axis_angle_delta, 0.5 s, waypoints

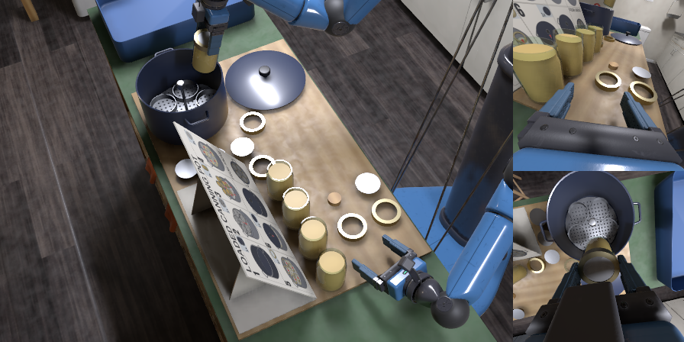R 547 -471 258, 21 -13 -97, -11 -99 11, 69. L 468 161 51, 14 -94 -32, -99 -15 1, 86. Base. Camera 934 607 1288, -23 -52 -82, -87 49 -6

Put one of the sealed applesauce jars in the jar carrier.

right position: 2.2 -1.2 -8.9; rotation: 0.48 0.88 -0.01 14.1; gripper: 6.0
left position: 0.0 0.0 0.0; rotation: -0.21 0.30 0.93 0.1; gripper: 8.5
base: 0.0 0.0 0.0
